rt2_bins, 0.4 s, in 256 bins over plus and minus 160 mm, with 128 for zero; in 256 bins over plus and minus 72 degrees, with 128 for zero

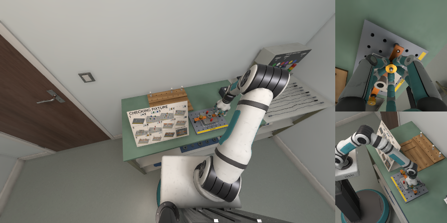R 563 -244 88, 0 0 -100, -97 24 0, 23, tips 0 -19 146, 19 -6 145, 12 16 146, -12 16 146, -18 -6 146. Base. Camera 16 185 861, 59 0 -81, 0 -100 0

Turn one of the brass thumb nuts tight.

0 128 128 128 128 128 138 215 128 120 131 134 126 131 137 136 134 122 136 132 117 125 133 128 128 128
